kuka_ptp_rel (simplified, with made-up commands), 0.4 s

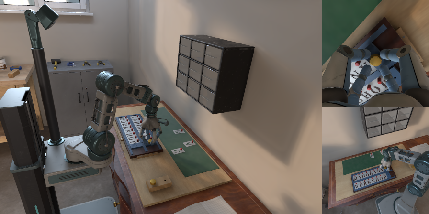R joints 56 -79 9 118 0 53 -159, 454 -8 60, 0 0 -100, -100 -4 0, 36, tips 0 -28 157, 27 0 157, 0 28 157, -27 0 157. Torso joints 510. Base. Camera 91 -989 775, 36 83 -43, 93 -37 4

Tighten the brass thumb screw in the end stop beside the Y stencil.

PTP_REL {A1 -0.02, A2 0.14, A3 0.06, A4 -0.08, A5 -0.07, A6 0.10, A7 -1.74}
GRIP(30.2)
SET_thumb({thumb_x 0.0, thumb_y 5.2, thumb_z -0.1})
SET_index({index_x -5.5, index_y 0.0, index_z -0.2})
SET_middle({middle_x 0.0, middle_y -5.5, middle_z -0.2})
SET_ring({ring_x 4.9, ring_y 0.0, ring_z 0.0})
